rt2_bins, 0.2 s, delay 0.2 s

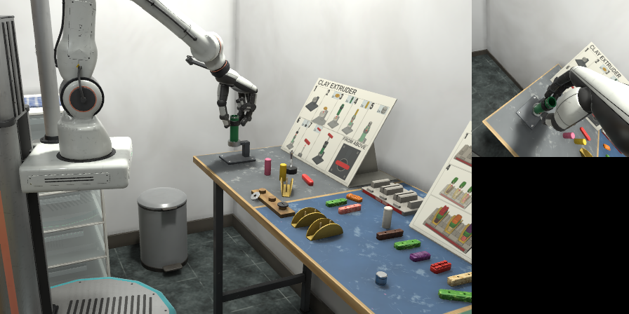R 534 161 143, -1 -1 -100, 86 52 -1, 40, tips 21 35 176, 34 97 178, 9 97 177, -14 57 94, -30 56 84. Base. Camera 278 -1434 549, 15 94 -32, 99 -16 1

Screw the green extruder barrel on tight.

0 129 129 128 129 129 175 179 128 128 128 128 128 128 128 128 128 128 128 128 128 128 128 128 128 128
